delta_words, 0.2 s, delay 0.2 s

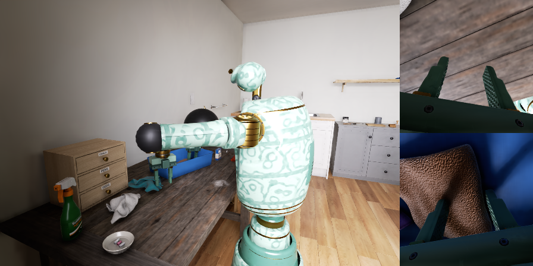R -56 505 1518, -11 98 -14, 68 18 71, 54. L -162 407 928, 0 100 1, 88 -1 48, 51. Base. Camera 539, 0 19 98, 100 0 0

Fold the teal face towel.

R left 1 up 20 tipaway 1 tipright 1 L right 0 B500500500
